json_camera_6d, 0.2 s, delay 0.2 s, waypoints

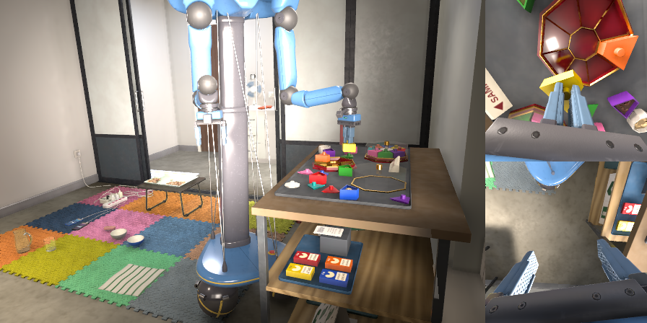R -123 -78 1396, 6 97 23, 99 -2 -16, 94. L 490 -98 1622, 5 97 25, -57 -18 80, 13. Base. Camera 1268, -5 -97 -25
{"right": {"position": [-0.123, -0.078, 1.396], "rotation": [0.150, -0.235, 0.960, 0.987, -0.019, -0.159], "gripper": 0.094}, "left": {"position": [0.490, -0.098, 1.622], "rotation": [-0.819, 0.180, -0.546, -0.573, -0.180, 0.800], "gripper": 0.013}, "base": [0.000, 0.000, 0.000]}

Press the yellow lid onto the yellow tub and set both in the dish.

{"right": {"position": [-0.123, -0.077, 1.396], "rotation": [0.151, -0.235, 0.960, 0.987, -0.019, -0.159], "gripper": 0.094}, "left": {"position": [0.477, -0.100, 1.637], "rotation": [-0.345, 0.243, -0.907, -0.937, -0.032, 0.347], "gripper": 0.000}, "base": [0.000, 0.000, 0.001]}
